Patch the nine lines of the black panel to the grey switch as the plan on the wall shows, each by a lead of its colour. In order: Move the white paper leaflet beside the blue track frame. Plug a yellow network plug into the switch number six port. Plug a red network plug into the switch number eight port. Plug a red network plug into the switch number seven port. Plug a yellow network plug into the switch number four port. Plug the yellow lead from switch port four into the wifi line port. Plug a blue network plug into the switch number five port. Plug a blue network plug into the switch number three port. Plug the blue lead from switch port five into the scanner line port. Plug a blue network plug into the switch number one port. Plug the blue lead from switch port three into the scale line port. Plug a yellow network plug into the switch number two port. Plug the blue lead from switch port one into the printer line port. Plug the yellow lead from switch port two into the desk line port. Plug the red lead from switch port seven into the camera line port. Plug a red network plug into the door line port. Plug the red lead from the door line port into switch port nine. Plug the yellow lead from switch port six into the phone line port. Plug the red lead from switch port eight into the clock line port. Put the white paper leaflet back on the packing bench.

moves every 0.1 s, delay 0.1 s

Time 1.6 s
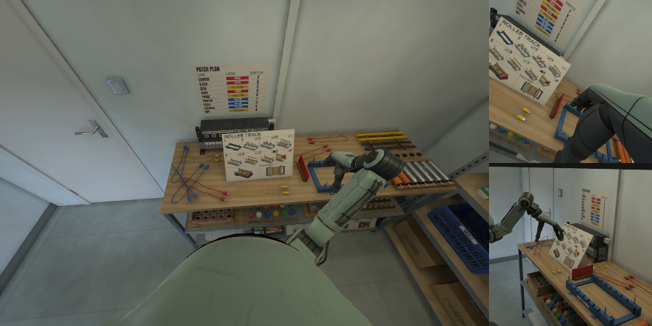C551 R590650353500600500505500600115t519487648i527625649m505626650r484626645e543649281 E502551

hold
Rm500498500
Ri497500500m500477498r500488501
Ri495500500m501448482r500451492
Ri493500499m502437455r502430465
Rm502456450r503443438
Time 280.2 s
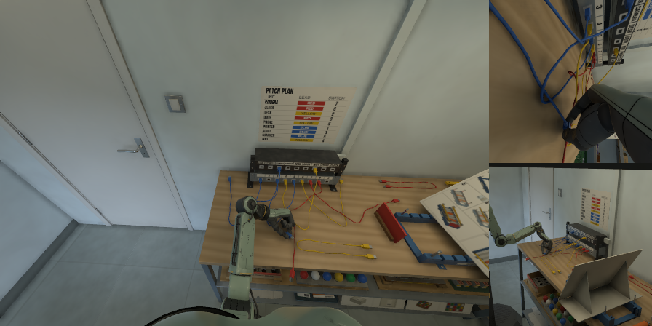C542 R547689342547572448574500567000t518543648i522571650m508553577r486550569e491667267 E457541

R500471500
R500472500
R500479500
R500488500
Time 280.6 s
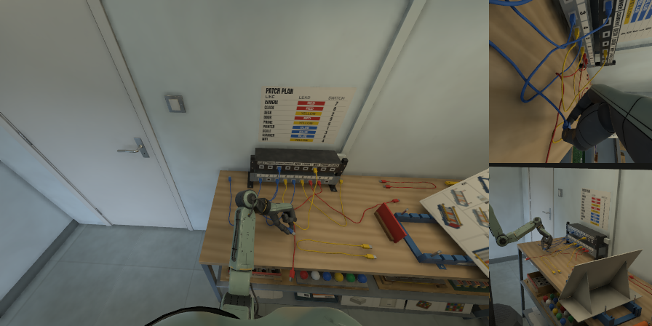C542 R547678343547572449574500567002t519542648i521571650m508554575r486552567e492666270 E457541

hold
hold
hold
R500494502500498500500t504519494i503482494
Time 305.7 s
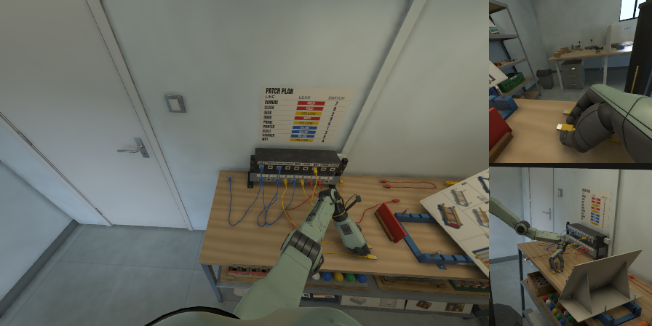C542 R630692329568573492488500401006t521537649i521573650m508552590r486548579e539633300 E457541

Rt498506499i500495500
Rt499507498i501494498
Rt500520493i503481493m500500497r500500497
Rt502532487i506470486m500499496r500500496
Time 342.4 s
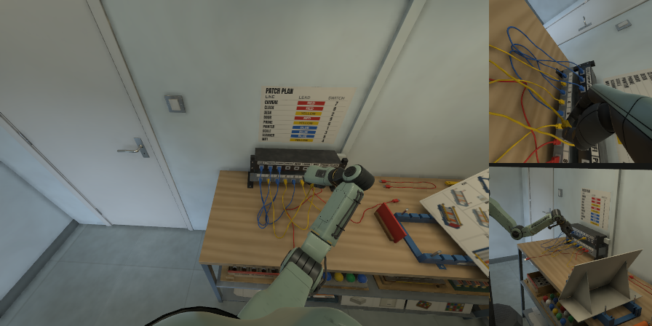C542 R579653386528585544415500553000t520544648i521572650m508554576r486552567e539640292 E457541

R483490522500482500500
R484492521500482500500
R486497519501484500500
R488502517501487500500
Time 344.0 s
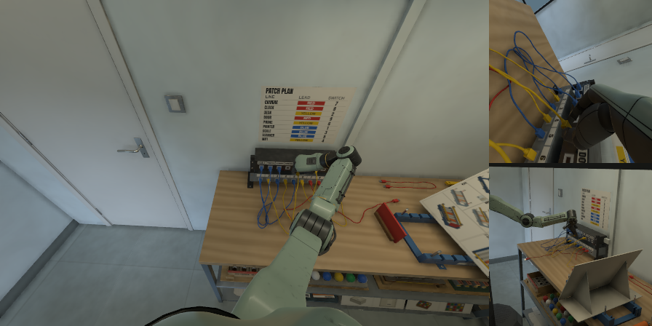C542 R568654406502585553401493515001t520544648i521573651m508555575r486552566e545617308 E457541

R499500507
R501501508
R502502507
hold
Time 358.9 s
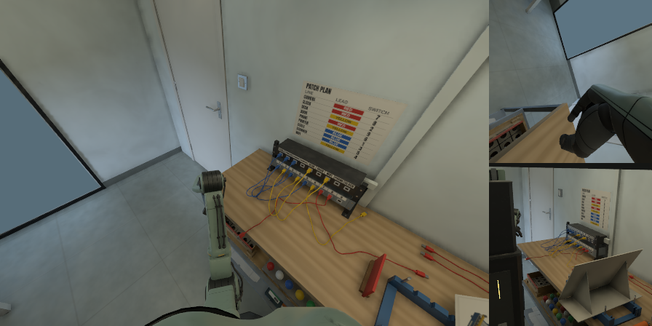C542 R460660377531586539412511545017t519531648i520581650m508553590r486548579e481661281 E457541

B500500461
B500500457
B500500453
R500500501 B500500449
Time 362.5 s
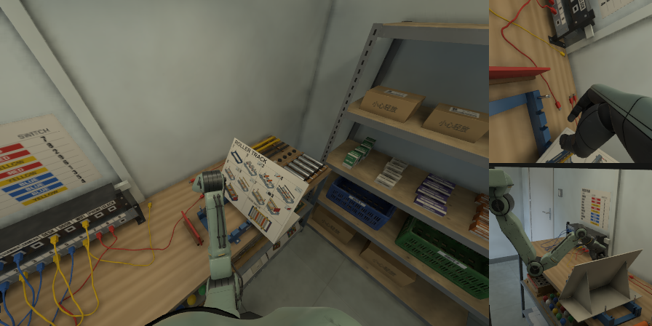C542 R460660377531587539412511545017t519531648i520581650m508553590r486548579e481661281 E457541

hold
B506500500
B517500500
B526500500
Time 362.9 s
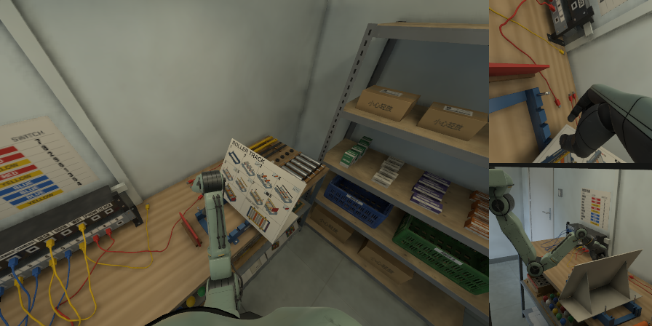C541 R459660378531586540411511545017t519531648i520581650m508553590r486548579e481661281 E457541

B525500501
B514500501
R502498498
hold
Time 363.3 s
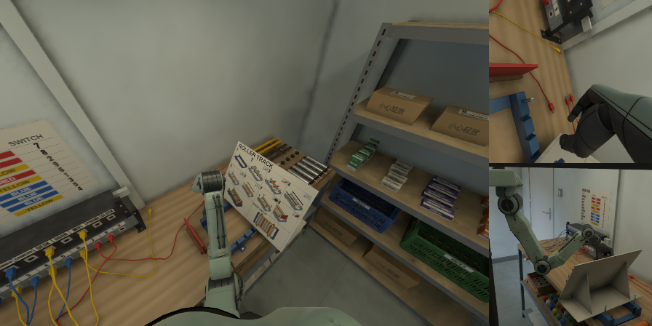C542 R460661377532587539412512545017t519531648i520581650m508553590r486548579e483661279 E457541

hold
hold
hold
hold
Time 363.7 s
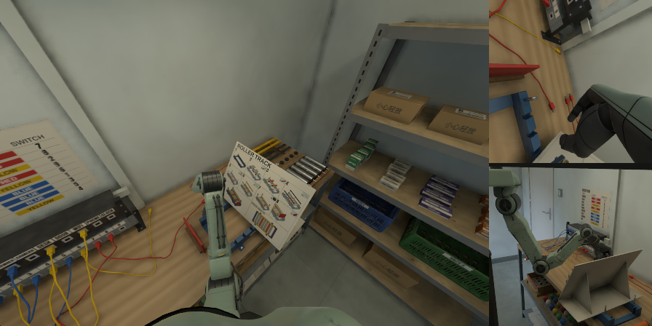C542 R459660377531586539412511545017t519531648i520581650m508553590r486548579e481661281 E457541

hold
hold
hold
E501500
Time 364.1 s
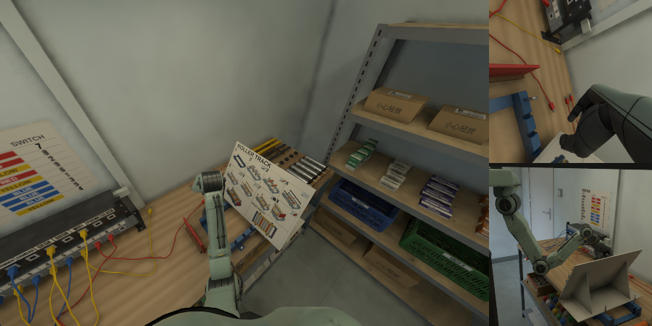C542 R459660377531586539412511545017t519531648i520581650m508553590r486548579e481661281 E457541

E514500
E541500
E574500
E603500
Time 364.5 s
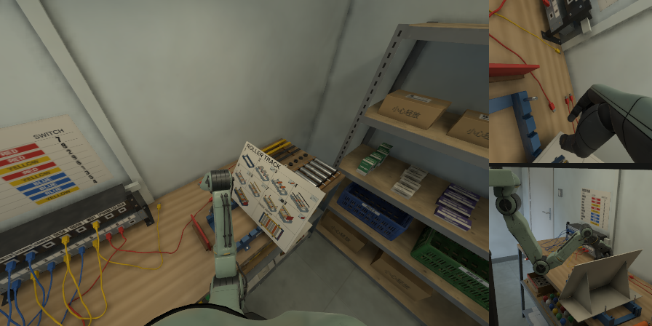C542 R474660380535586536416511554017t519531648i520581650m508553590r486548579e486661283 E463541

E618500
E616500
E596500
E563500
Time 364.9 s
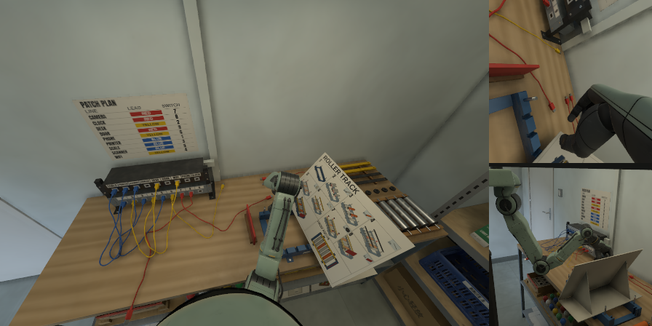C542 R548660373548586516451511587017t519531648i520581650m508553590r486548579e513661281 E491541

hold
hold
hold
hold
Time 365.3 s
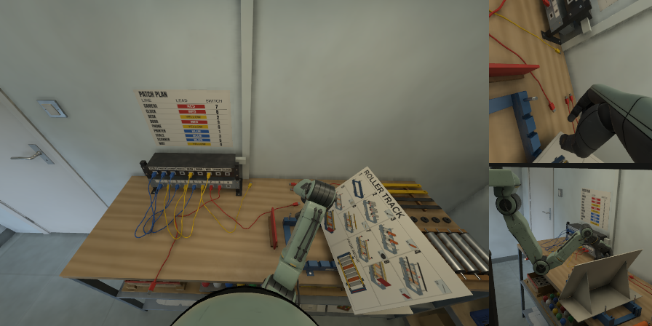C542 R570660363550586508466511593017t519531648i520581650m508553590r486548579e521661278 E500541

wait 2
R499491501
R499483502501501500500
R497488506502501500500
R494500510502502500500
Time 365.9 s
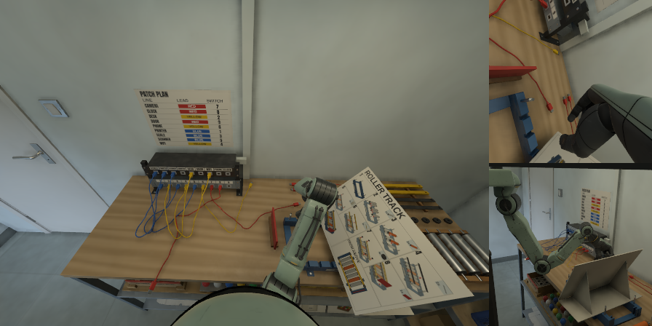C542 R570657364550586508467511594017t519531648i520581650m508553590r486548579e522660280 E500541

R489512518504504499500
R485519524505505499500
R484520524505505500500
R487520520505504500500
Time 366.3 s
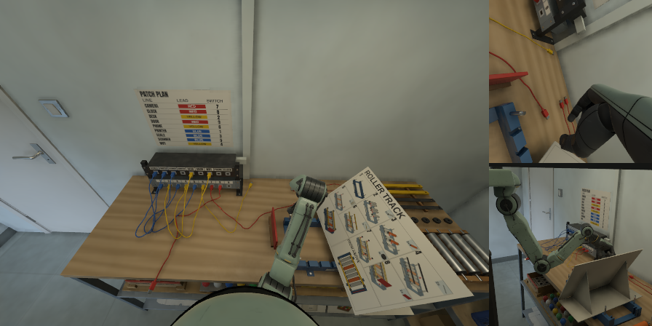C542 R566660371551586510472506596017t519531648i520581650m508553590r486548579e518661280 E500541

R491522514504502499500
R494524508503502499500
R497523503502501500500
R498519501
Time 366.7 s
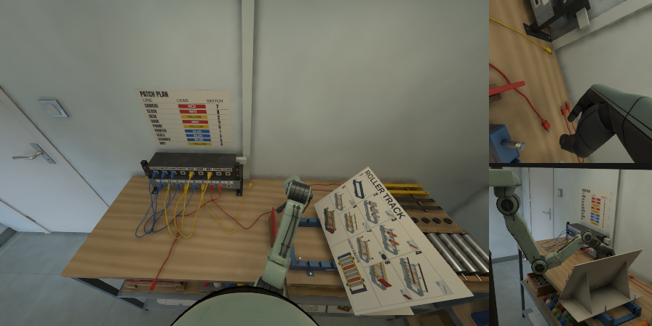C542 R562670378552585511477501597017t519531648i520581650m508553590r486548579e513663276 E500541

R499511500
R500504500
R500500500
hold
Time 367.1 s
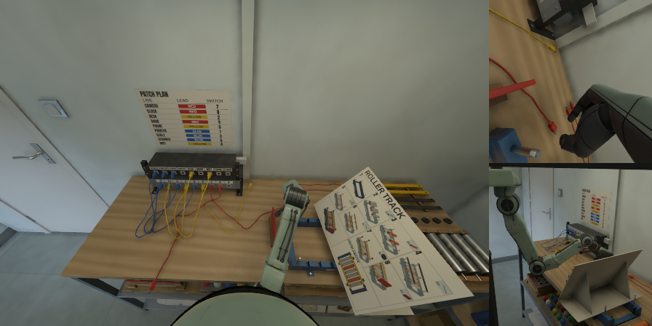C542 R561675378551585512476500597017t519531648i520581650m508553590r486548579e512665274 E500541

R501501501
R504507505
R507515509
R509523511500499500500
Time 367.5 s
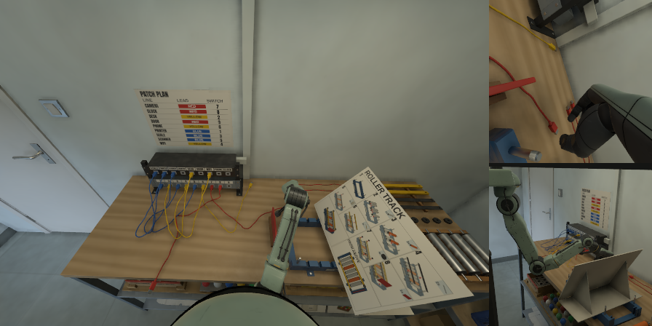C542 R563678380551585512476500597017t519531648i520581650m508553590r486548579e512664274 E500541

R509527512500498500500
R506525508
R503520504501499500500
R501515501
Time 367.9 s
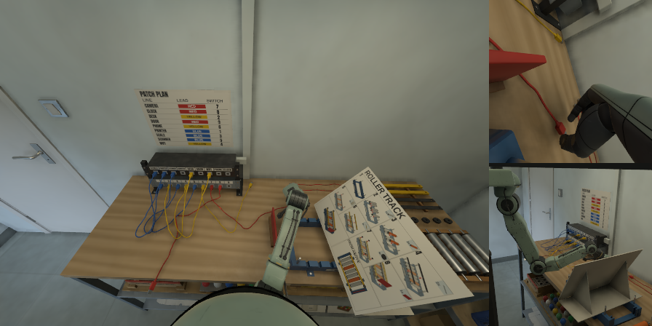C542 R566688384551585513475501597017t519531648i520581650m508553590r486548579e513664275 E500541

R500512500
R500507500
hold
hold
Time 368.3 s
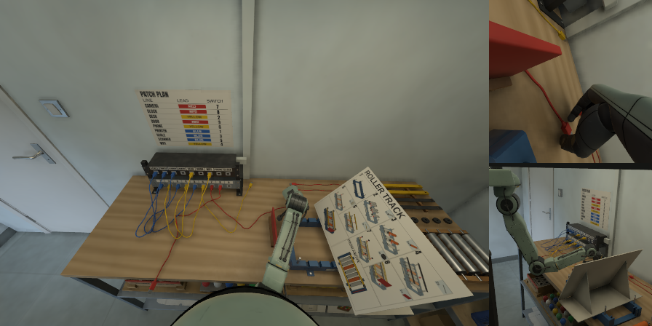C542 R566692385551585514474499597017t519531648i520581650m508553590r486548579e513664274 E500541

Rt500501500i500499500
Rt500504500i500495500
hold
Ri501495500
Rt500503501i501493500
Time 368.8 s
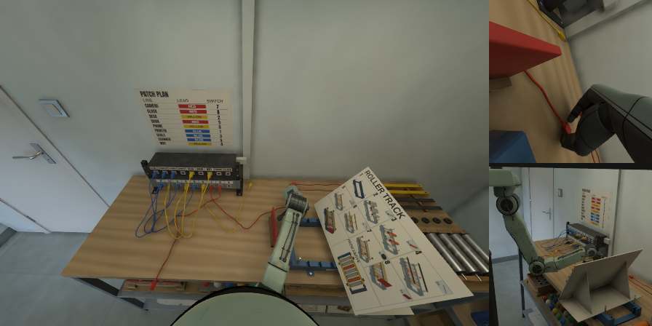C542 R566692385551585515474499597013t519534648i520579651m508553590r486548579e513665274 E500541

hold
Rt500504500i501492499
Rt500506500i501490499
hold
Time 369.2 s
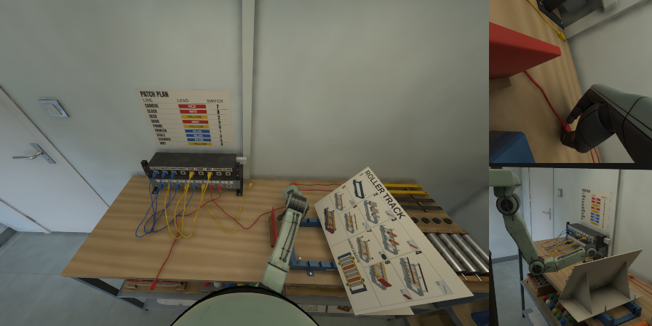C542 R566691385551585515474499597008t519538649i520576651m508553590r486548579e513665274 E500541

Rt500505500i501490499
Rt500501500i501492499
Rt501513496i503482494m500500498r500501499
Rt503526490i506470487m500499496r500500497
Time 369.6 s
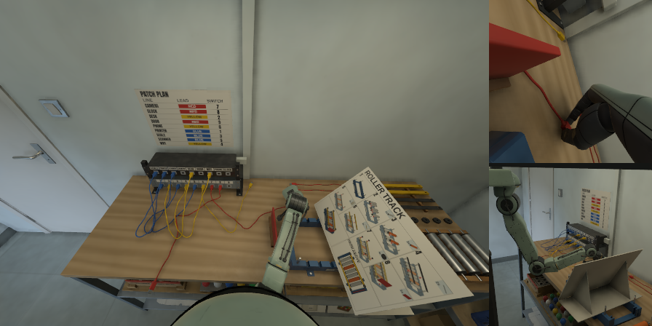C542 R566691385551585515474499597003t519541649i521573652m508553589r486548579e513665274 E500541

Rt504535484i507462481r500500496
Rm500500496
Ri508462482m500500496r500500497
R500503498t505533485m500500496r500500497
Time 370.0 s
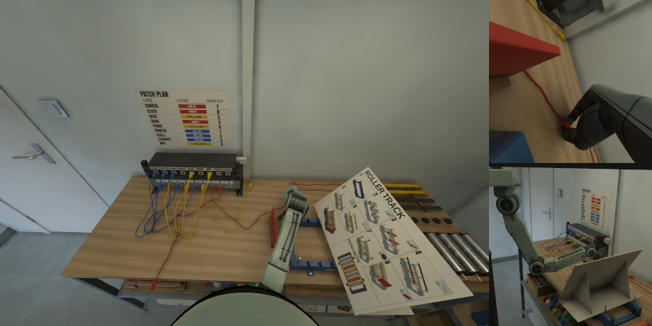C542 R566691385551585515474499597000t519544648i522572651m508552584r486548575e513665274 E500541

R500498499m500500496r500501497
R499489500m500500496r500501497
R494475502499498500500t505530487i507464484m500500496r500501497
R486465502499495500500t504523491i505471488m500500497r500501497
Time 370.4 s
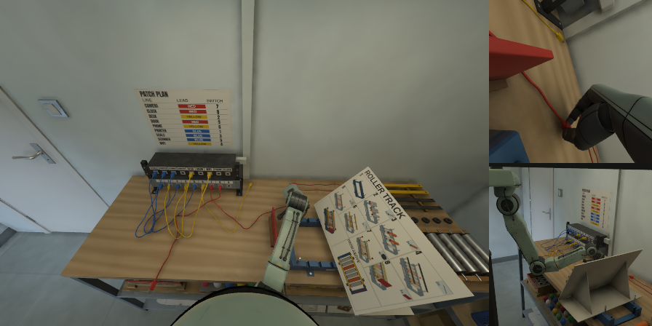C542 R565688384551585514474500596000t519544648i521571651m508552579r486549571e513664274 E500541

R473463503498492500500t504517494i504478492m500501497r500501497
R462467503498489500500t504521493i503475490
R455471503498487501500t505524491i503471488m500502498r500502498
R453475502498486501500t505528489i505469487
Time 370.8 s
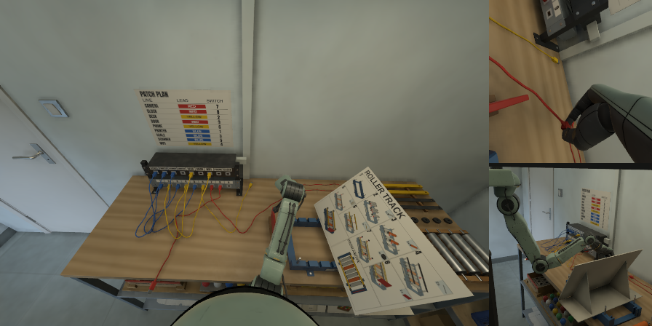C542 R552673386549585520461502592001t519542649i521571651m508553576r486550568e512663278 E500541

R452475502499487501500t506532486i507466484
R452475501499487502500t506535484i507463482m500500501
R452474500499487502500
R452474501499487502500
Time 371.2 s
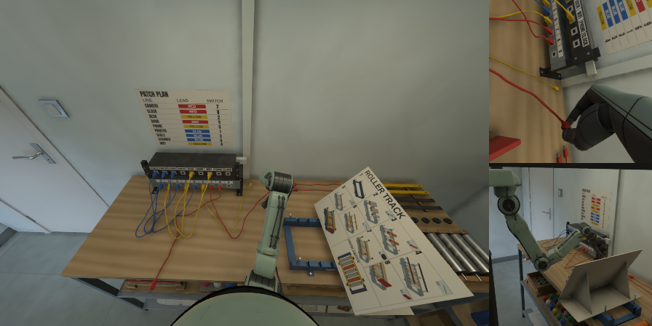C542 R531662387543586528443502582001t519543648i522571651m508554575r486552567e509662282 E500541

R451476502498488502500t507534485
R451478503498489501500
R450480503497489500500
R449482503497489500500
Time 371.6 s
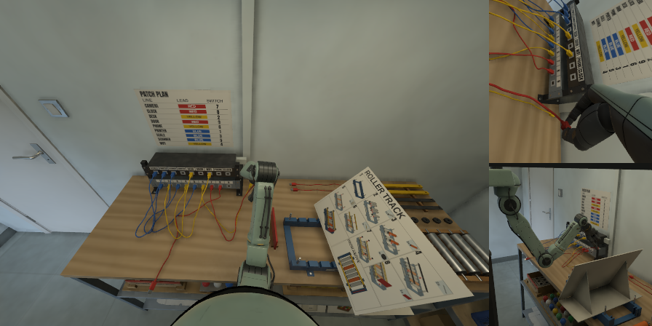C542 R509652388537587533429503571000t519543648i522571651m508554576r486552567e505659289 E500541

R448484503497490500500t506531487i505466484
R448487503497490500500t506530488i505467485
R447489502498490501500t506527489i504470487m500500499
R447491500499490501500t506521492i503476490
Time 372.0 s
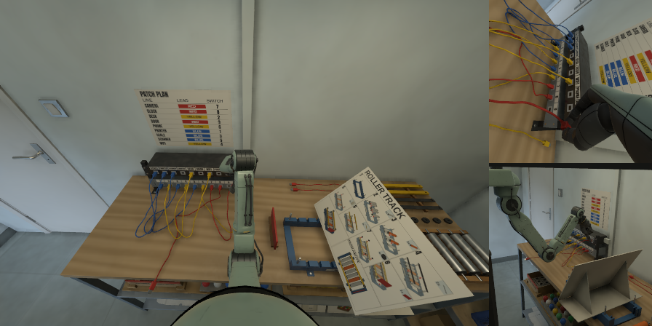C542 R486645390533588535419507559001t519543648i523571651m508554576r486552567e497654297 E500541

R447493499500489501500t505520493i502477491
R447496499501489501500t504517495i501480493
R447499499501488501500t504520493i503478492
R448501499502488502500t504520494i504480493
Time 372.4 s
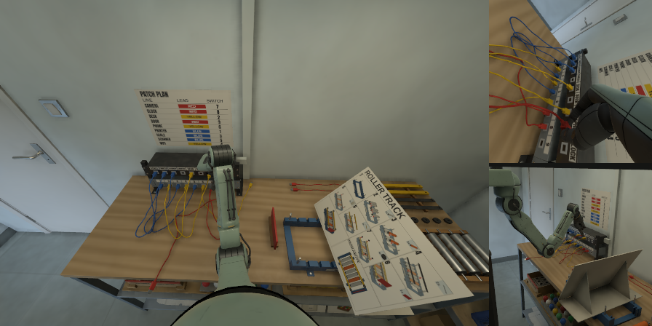C542 R462643390526588539411506545002t521541649i521571651m508554575r486552567e488651301 E500541

R448502501503488502500t504523492i504477491m500500501
R447502502503488502500t504526490i504473489
R447504503503488502500t504529488i505469487
R449507504503488502500t504533486i506467485
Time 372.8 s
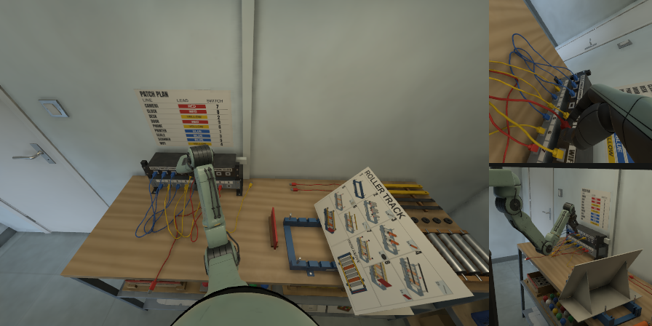C542 R438643391517587547404504528001t521542649i521571651m508554576r486552567e479650301 E500541

R454512505503489502500t505535484i507464482
R461517506503490502500
R475520507503493502500i507463482
R489518507
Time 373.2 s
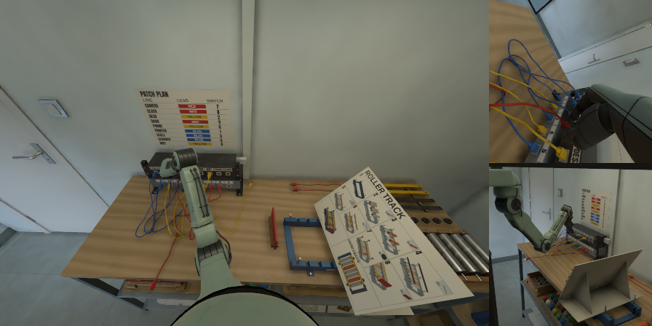C542 R419649393508585552401501513001t521543649i522570651m508554576r486552567e472648301 E500541

R497511504
Rt505532486i507466484
Rt504525491i505473489m500500499
Rt502518494i503480493m500500498r500500499
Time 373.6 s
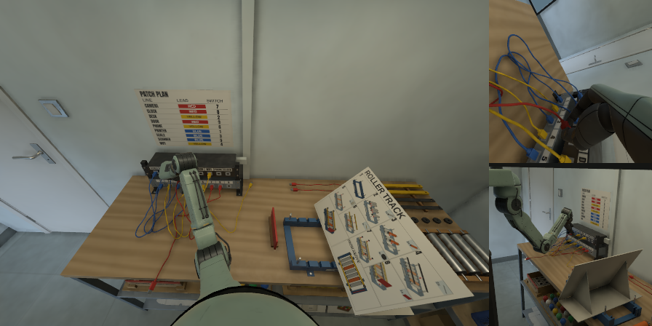C542 R417653395506585553401500512001t521542649i521570651m508554576r486552567e472649299 E500541

R501501500500499500500t502517495i503482494m500500499
R502501503500497501500r500500501
R504500505500495503500t503518494m500500501r500500501
R504499506500493503500
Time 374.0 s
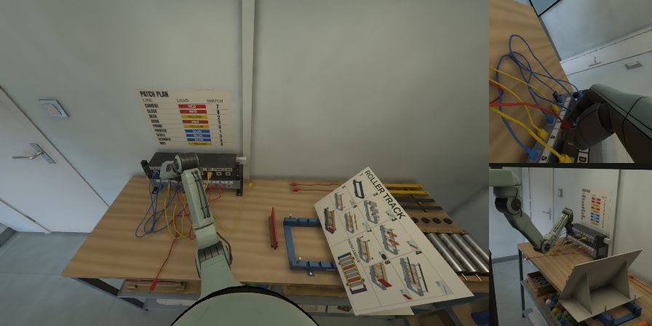C542 R417653396504585553400499508002t521542649i521571651m508554574r486552567e473649300 E500541

R504500507500493503500
R502500505500495502500
R502500504500498501500t502519493i503479492
R501499505500499501500t502518494i503481493
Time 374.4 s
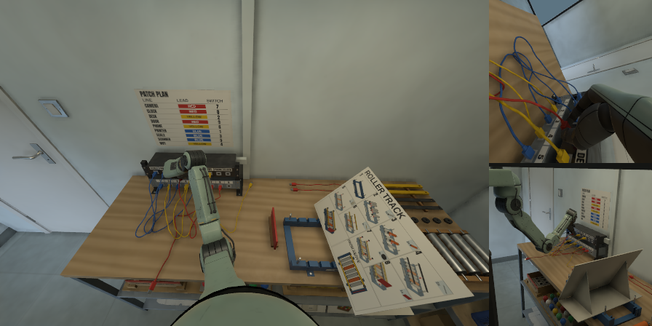C542 R418653398496585553400496500002t521542649i521571651m508554575r486552567e475648302 E500541

R500500506
R500501506
R500500506500499500500
R501500506500498500500
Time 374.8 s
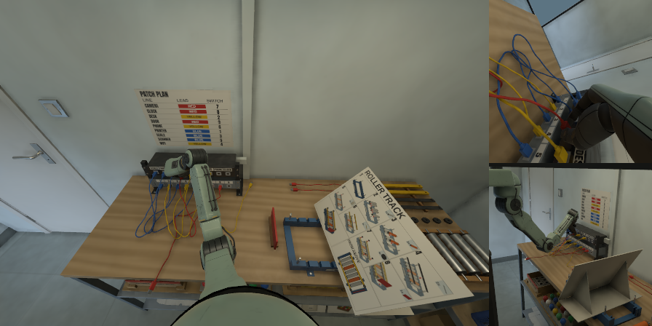C542 R418654400495585553400495499002t521542649i521571651m508554575r486552567e476647304 E500541

R501501508501498500500t501521493i504478492
Rt500525491i504475490
Rt499527489i505471488
Rt498530488i506467486
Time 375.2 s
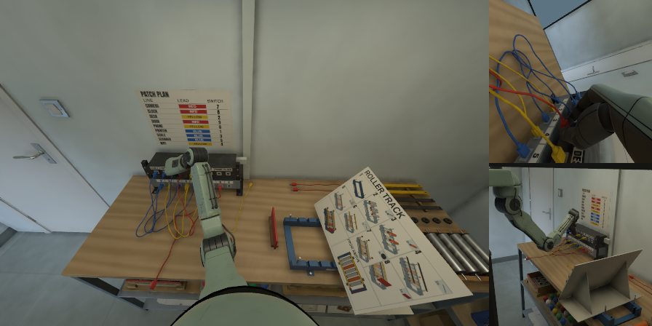C541 R418653402493585553400495496001t524543649i521571651m508554575r486552567e476645306 E500541

R503503505t499533485i507464483
Rt498534485i506462481
Rt499533485
Rt498532485
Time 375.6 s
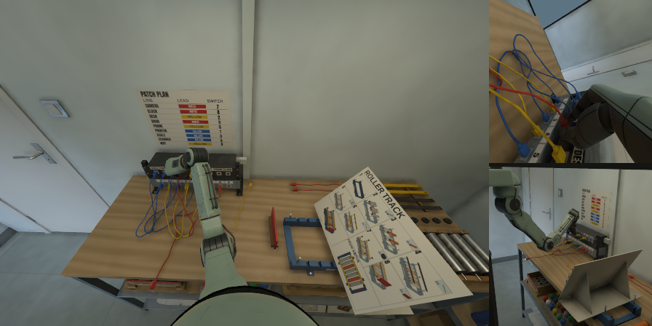C541 R418653402493585553400495496000t524544648i522572651m508554575r486552567e476646306 E500541

hold
hold
hold
hold
R502502506500500497500
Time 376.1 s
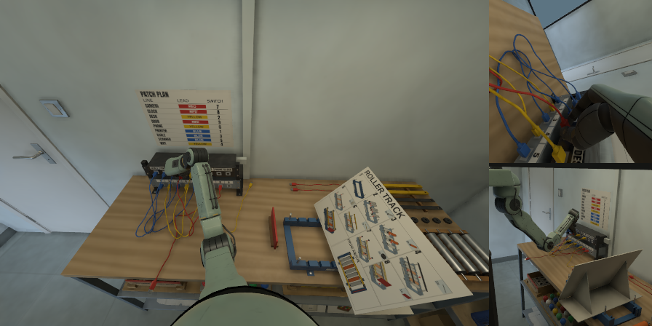C541 R418653402493585553400495496000t524544648i522572651m508554575r486552567e476646306 E500541

R501502506500500495500
R501502505500501495500t497532486i507461481
R501501505500501495500
R501501506500500494500
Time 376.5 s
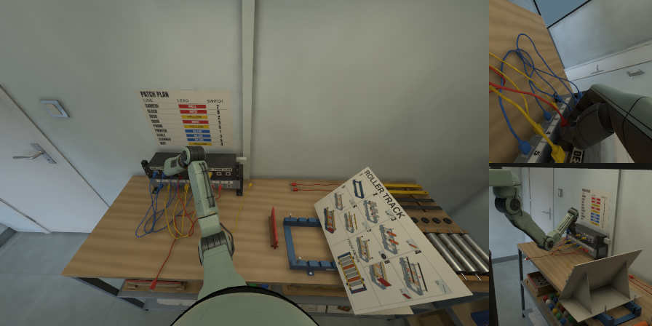C541 R418654402499585553400501496000t524544648i521572651m508554575r486552567e474644307 E500541

R501501506500500494500
hold
R502502506501501499500t496532486
hold
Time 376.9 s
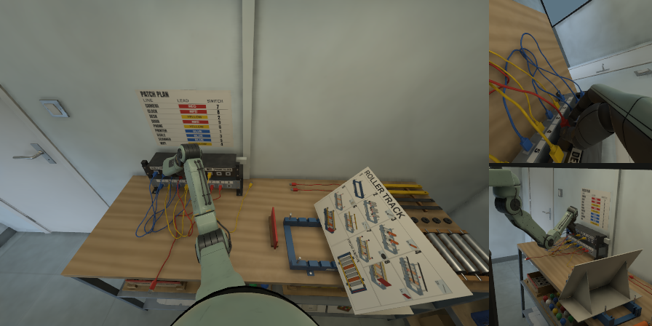C541 R418654402504585552400507496000t524544648i521571651m508554575r486552567e472642308 E500541

R503501505
hold
hold
R502501506
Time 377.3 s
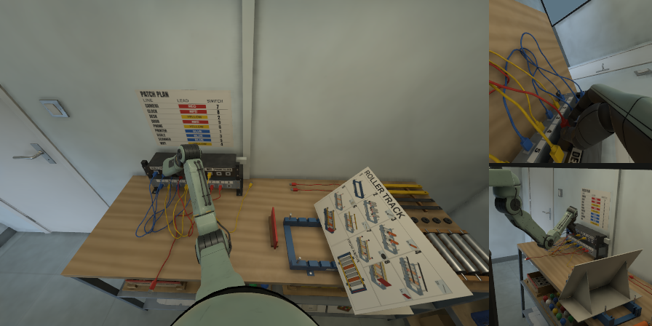C541 R418654402504585552400507496000t523544648i521571651m508554575r486552567e472643308 E500541

hold
R503501506501500504500t495532485i507461480
R504502506501500508500
R505502506501501510500
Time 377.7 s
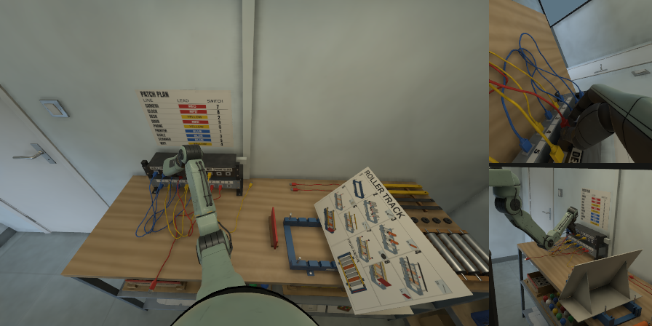C541 R418653402500585553400503496000t523544648i522571651m508555575r486552567e473643308 E500541

R505502506501501511500
R504502506501500509500
R503502506500500507500
R502502507501500506500
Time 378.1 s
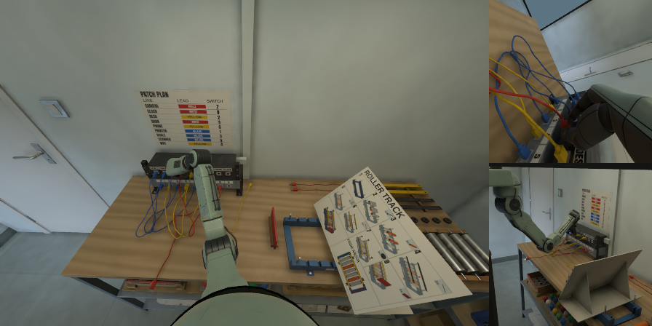C541 R418654402489584553401489496000t522543648i522571651m508555575r486552567e477647305 E500541

R502502507501500505500
hold
hold
hold
